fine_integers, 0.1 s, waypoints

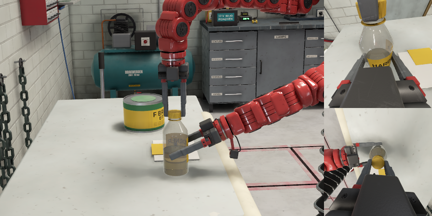R 726 -235 1106, -1 0 -100, 58 -82 -1, 36. L 730 -238 992, 61 -68 -41, -74 -67 1, 70. Camera 1770 686 1501, -71 -66 -26, -68 74 -2
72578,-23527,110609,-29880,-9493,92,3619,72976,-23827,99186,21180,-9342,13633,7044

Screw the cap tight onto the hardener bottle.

72609,-23521,110421,-31278,2784,20,106,72977,-23850,99272,21150,-9415,13682,6062
